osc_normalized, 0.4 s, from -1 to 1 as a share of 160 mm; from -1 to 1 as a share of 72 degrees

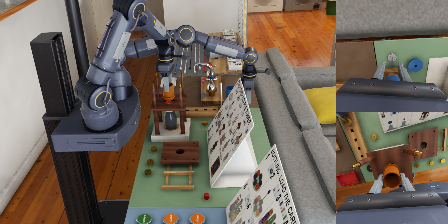R 310 90 236, 0 0 -100, -14 -99 0, 47. L 683 252 82, -1 0 -100, -14 -99 0, 35. Base. Camera 474 -1479 933, -10 88 -46, 99 7 -7

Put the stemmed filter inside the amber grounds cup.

[0.002, -0.001, -0.112, 0.000, 0.000, 0.000, 0.33, -0.019, -0.006, -0.078, 0.000, 0.000, 0.000, 0.36, 0.000, 0.000, 0.000]
